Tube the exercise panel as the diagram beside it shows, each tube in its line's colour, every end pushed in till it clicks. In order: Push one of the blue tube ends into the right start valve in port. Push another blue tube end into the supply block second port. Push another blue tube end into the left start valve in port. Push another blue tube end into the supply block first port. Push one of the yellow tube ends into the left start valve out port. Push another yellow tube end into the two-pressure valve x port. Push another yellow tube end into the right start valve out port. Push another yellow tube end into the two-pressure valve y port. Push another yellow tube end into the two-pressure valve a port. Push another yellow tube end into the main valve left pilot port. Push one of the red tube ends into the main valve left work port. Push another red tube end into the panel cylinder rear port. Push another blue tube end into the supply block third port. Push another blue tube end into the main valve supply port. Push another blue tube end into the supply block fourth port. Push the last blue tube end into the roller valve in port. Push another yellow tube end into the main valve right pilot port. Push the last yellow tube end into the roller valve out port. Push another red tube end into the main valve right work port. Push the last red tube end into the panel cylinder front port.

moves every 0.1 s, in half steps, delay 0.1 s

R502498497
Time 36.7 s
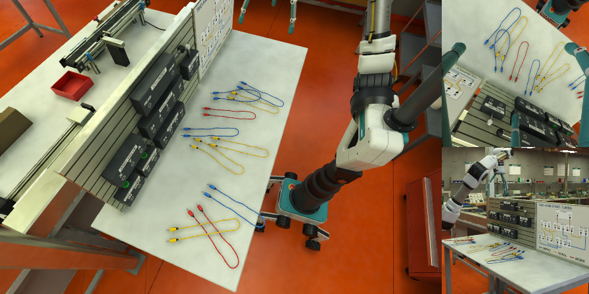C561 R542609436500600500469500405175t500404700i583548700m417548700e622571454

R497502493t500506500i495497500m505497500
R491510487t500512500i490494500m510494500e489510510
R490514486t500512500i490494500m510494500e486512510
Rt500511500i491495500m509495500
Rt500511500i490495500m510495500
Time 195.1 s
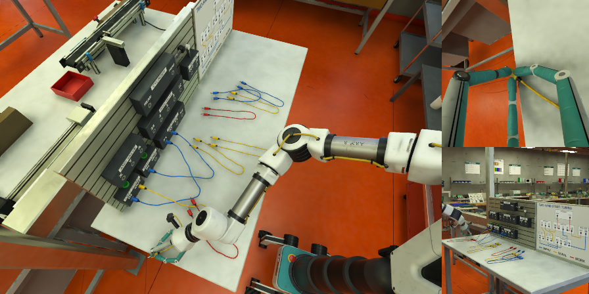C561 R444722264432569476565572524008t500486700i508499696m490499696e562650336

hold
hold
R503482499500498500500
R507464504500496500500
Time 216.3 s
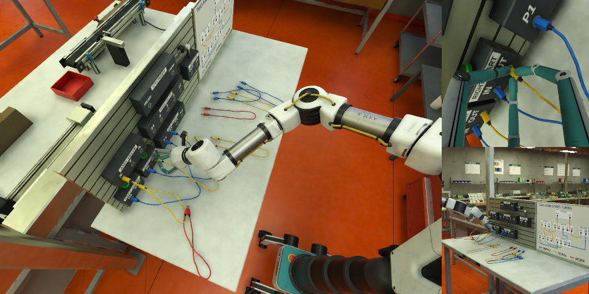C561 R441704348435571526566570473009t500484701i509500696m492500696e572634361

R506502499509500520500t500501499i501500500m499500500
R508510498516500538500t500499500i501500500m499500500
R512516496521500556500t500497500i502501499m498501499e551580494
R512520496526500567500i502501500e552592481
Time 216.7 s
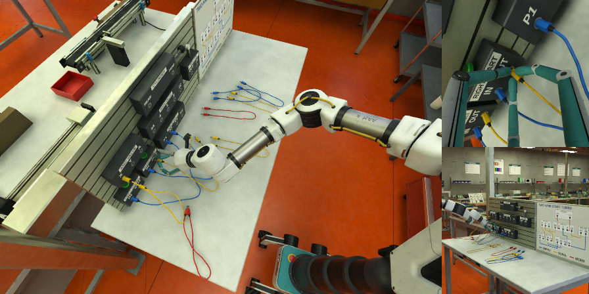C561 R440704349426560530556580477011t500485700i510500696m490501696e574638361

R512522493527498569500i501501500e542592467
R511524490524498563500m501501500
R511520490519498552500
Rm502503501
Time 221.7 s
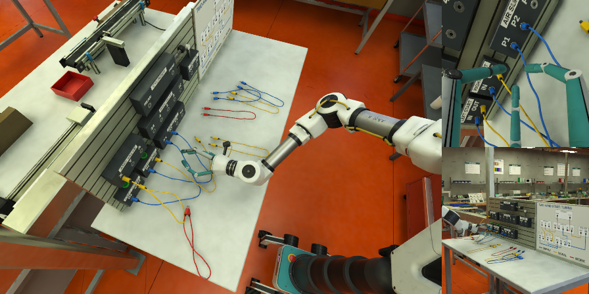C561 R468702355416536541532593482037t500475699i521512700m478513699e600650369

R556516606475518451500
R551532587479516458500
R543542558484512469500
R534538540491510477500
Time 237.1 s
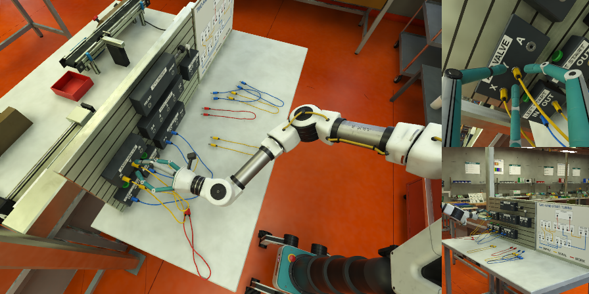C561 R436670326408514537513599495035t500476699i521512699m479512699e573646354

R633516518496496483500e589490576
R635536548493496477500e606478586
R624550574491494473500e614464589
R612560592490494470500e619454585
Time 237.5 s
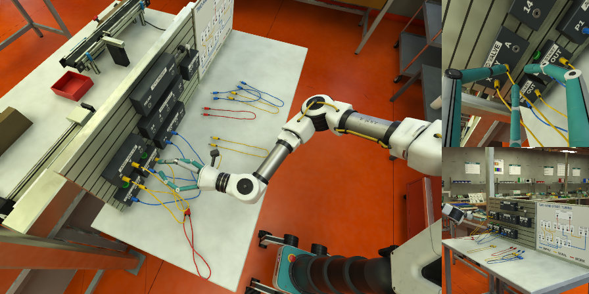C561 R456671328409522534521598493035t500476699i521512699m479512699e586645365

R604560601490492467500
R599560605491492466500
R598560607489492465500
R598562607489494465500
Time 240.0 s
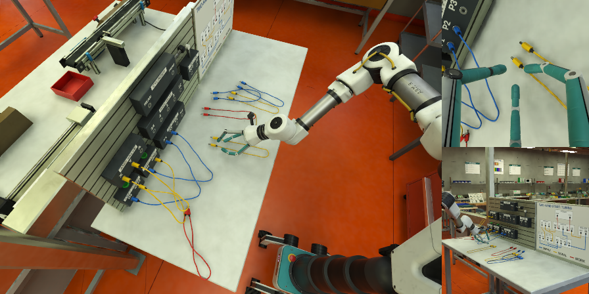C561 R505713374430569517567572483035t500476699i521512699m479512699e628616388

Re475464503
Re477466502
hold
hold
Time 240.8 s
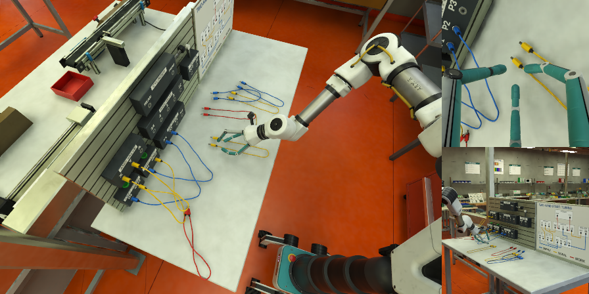C561 R505713374430569517567572483035t500476699i521512699m479512699e623608389

R462526511t500504500m504498500e469530492
R457532515t500502499i497498499m504498499e470538491
R463532514t500511496i487492495m514492495e470534491
R471530508500502500500t500501500i498499500m502498500e475532491
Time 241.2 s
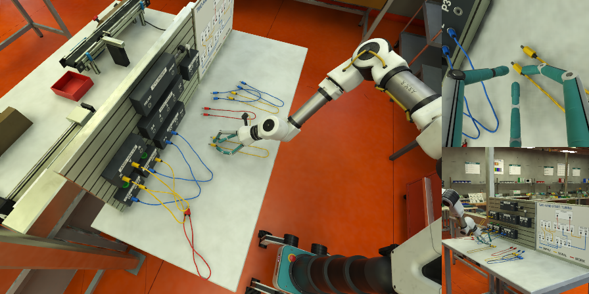C561 R498718376430569518567572483023t500482698i516509698m485509699e618612388

R485524502t500507499i491495498m509495498
R491518499t500495503i506504503m493504503
R497510501i505503502
Ri507506503m493506503
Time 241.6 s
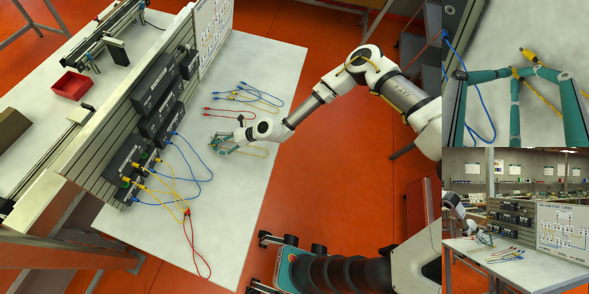C561 R495722377430569518567572482015t500485699i512506698m488506698e614616386

Rm496504501
R502500497
Ri504504501m495504501
Rm495504502
Rt500505500i480490492m520490492
hold
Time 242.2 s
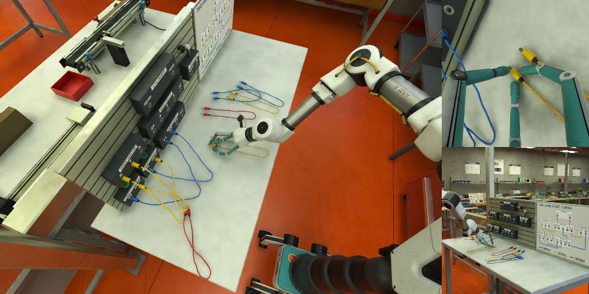C561 R495722377430569518567572482021t500482700i514507699m485507699e614617386

Ri483491493m517491493
Ri488500496m512500496
Ri488502497m512501497
hold
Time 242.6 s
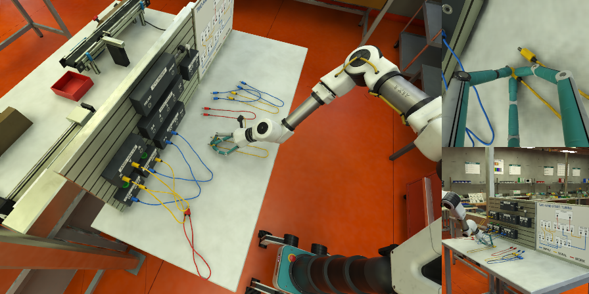C561 R495723377430569518567572482008t500487700i509501696m491501696e614617386

hold
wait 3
Ri480492491m520492491
hold
Rm520493491
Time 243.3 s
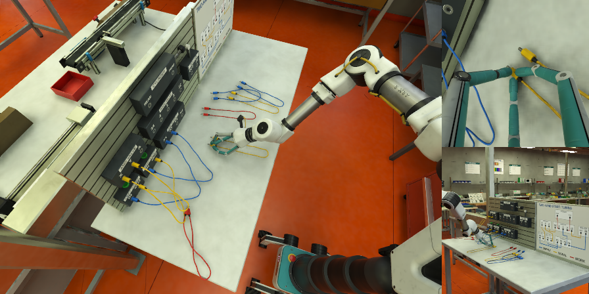C561 R495723377430569518567572482008t500487700i508501697m491501697e614617386

Ri481496492m520496492
Rt500501499m520497492
Rt500502499
hold
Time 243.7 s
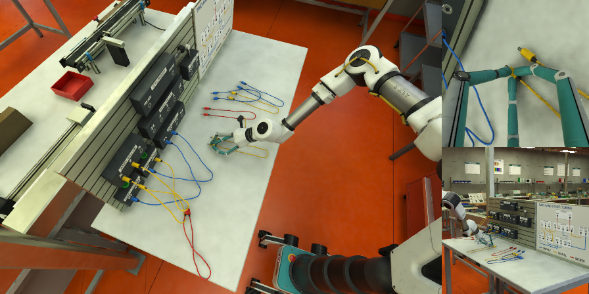C561 R495723377430569518567572482008t500486700i508499696m491499696e614617386

hold
hold
R502482497
R503462495500498500500
R503434495e530474509
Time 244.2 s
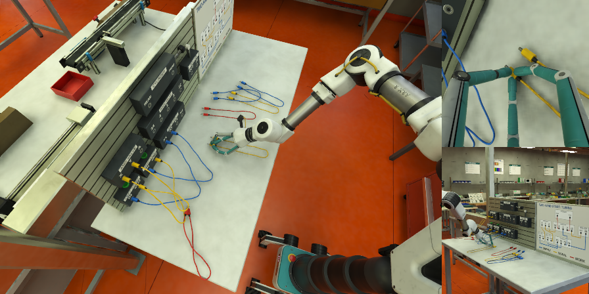C561 R495722377430569518567572482008t500487699i508499696m491499696e614617386

R502408494e540466511
R499380490e543464511
R493358488
R492348486
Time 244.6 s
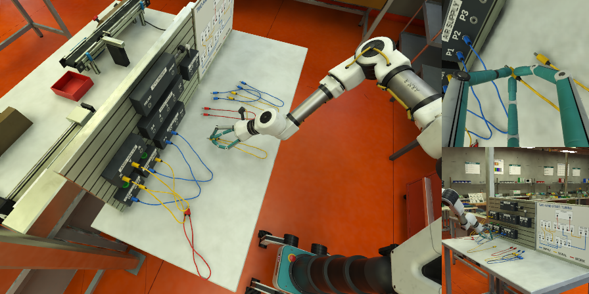C561 R495706376430569517567572482008t500487699i508499696m491499696e620611388

R487346483
R477356466501504498500
R460374444
R438412415501508498500
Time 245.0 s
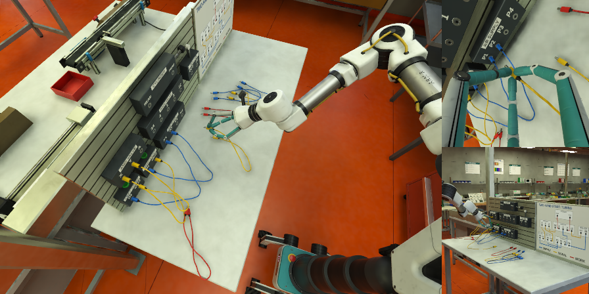C561 R492681373430569518567572482008t500487699i508499696m491499696e624602389

R421452393503508499500e382478477
R410480377502510501500e357488464
R406492372502510501500e350494452
R405496373500512500500e349494439
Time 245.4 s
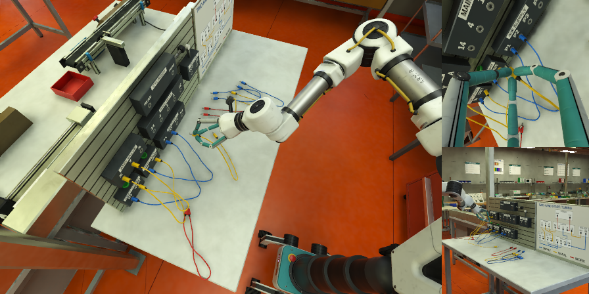C561 R479673356431570522566572479008t500487699i508499696m491499696e607597386

R402494378500510500500
R392488398500510500500
R382486425500508500500
R388484464
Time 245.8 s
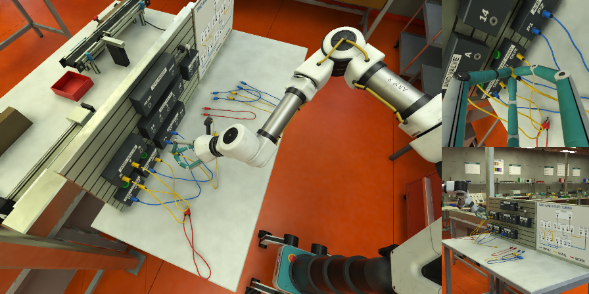C561 R461672338433570526565572475008t500487699i509499696m491499696e581596375

R402488494
R428492513
R450494516
R473496509
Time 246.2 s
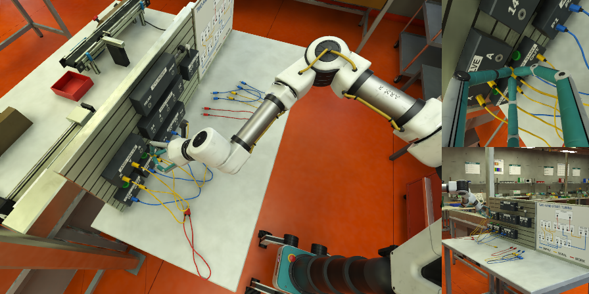C561 R444671337434570527565571474008t500487699i509499696m491499696e568596365

hold
hold
hold
hold
R496498502498500496500
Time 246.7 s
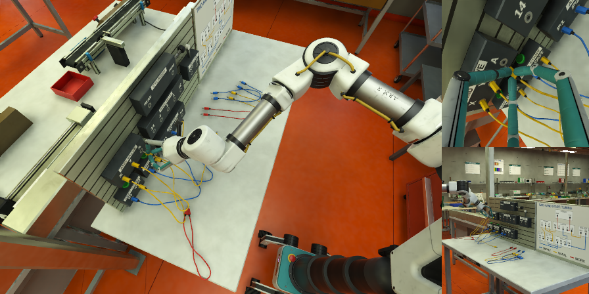C561 R442671338434570527565572474008t500487699i509499696m491499696e566596364

R492498505496500491500
R487496506496500491500
R485496502
R485496502
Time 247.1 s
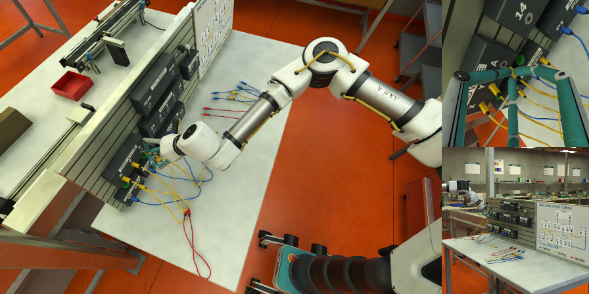C561 R440671339436573525568568473008t500487699i509499696m491499696e565595363

R486494503
R488494504
R486494503
hold
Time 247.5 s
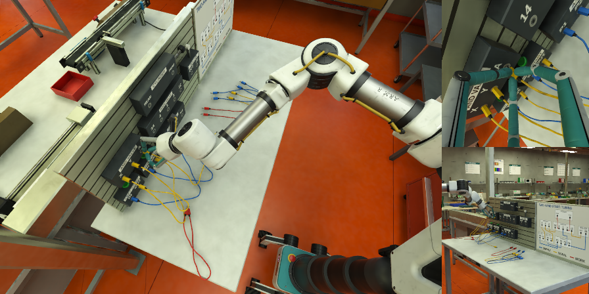C561 R438671340437573525568568473007t500488699i509500696m492500696e564595361

hold
R496496500t500499501
Rt500498501
Rt500497502
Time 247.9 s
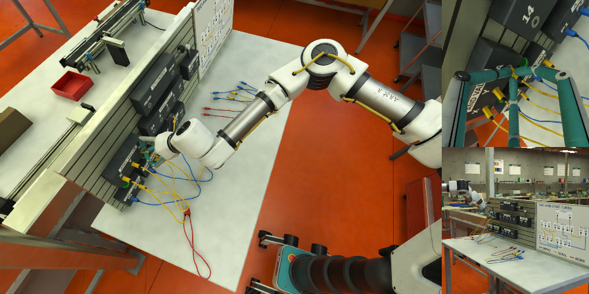C561 R438671340437574525568568473008t500487700i509500696m492501696e563595361

Rt500498501
R498498499502500504500t500500499i490497496m510497496
R501498498503500507500t500502499i499500500m500499500
R504504498509502520500t500500499i501500500m499500500
R507510497516502541500t500499500i501501500m499501500
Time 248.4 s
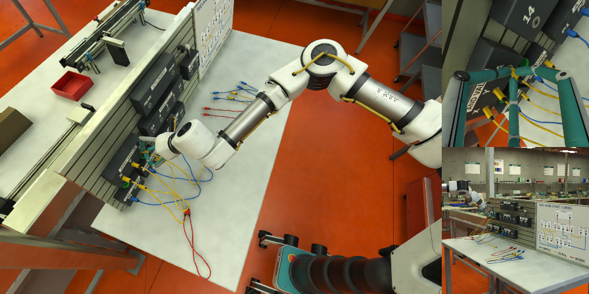C561 R437670340436572526567569473009t500486700i510500697m491501697e563595361

R512518496524500560500t500497500i502501500m499501500
R513524494528498572500m498501500e532614520
R514524492528498575500m499502500
R510524492525498568500
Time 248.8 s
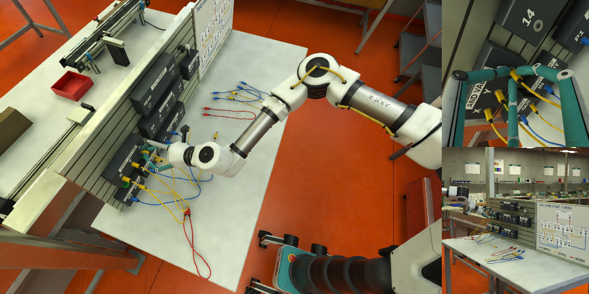C561 R437671341417544535541590484014t500483700i511501697m488501696e567608365

R508518491520498555500m501503500
R507510493512498534500m502503500
Rm502502500
hold
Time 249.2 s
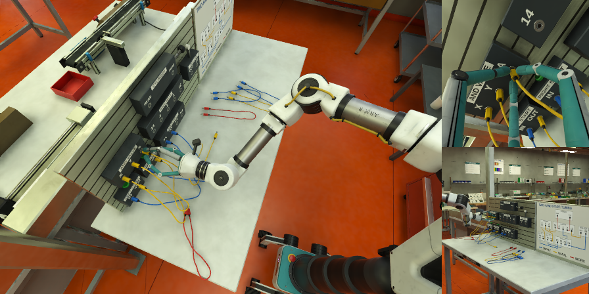C561 R438673340408515537514599494015t500483700i512501697m488504697e569623363

Rm501499500
hold
Rt500503500i501506503m498504503
R500496496502498501500t500506500i498505503m496505503
Ri498503502
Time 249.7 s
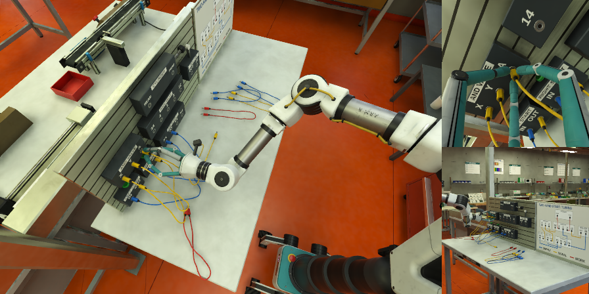C561 R438673340408514537513599495015t500484700i512503698m488505698e569624363

Rt500504500i496498500
R499498497t500506498i493496497m510495497
Rt500514494i483490492m521488492
R495496497
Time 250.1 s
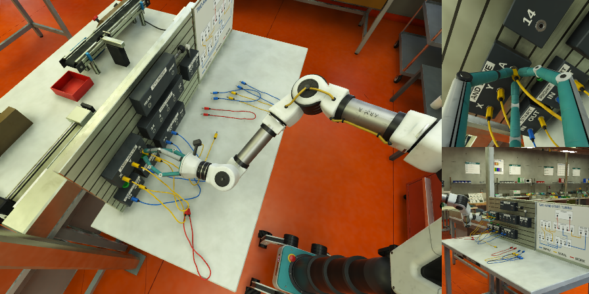C561 R438672340408513536512599495012t500489700i510506699m487508699e569624363

R491496499m514492494
R486494503t500513495i483490492m514491494
R480494506t500516494i479487490m518488492
R473494509t500519493i475484488m523486489
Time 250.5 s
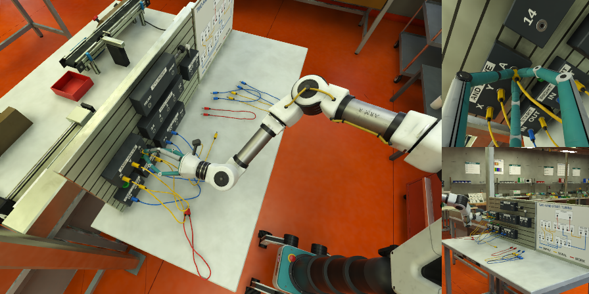C561 R437672340408513536512599495007t500492698i508506698m491506698e569624362

R470496510t500522491i472481485m527483486
R470496510
R476498508i471482485m528483486
Rt500522491
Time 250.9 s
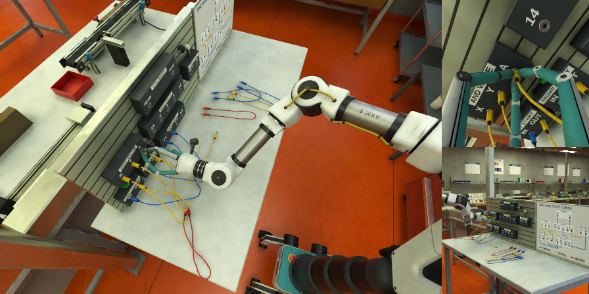C561 R435672341408513536512599495006t500492697i508506698m492506697e568624361

R488498504
R498498499
R504500498
R508500495
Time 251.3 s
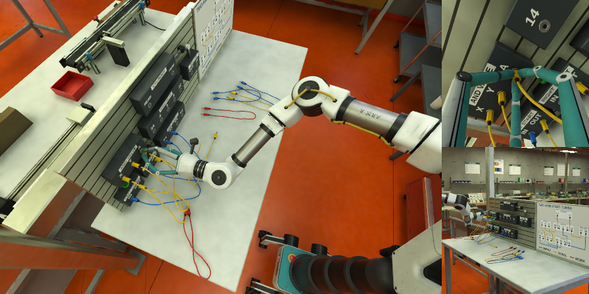C561 R435672341408513536512599495006t500492697i508506698m492506697e568624361

hold
R506498494
hold
hold
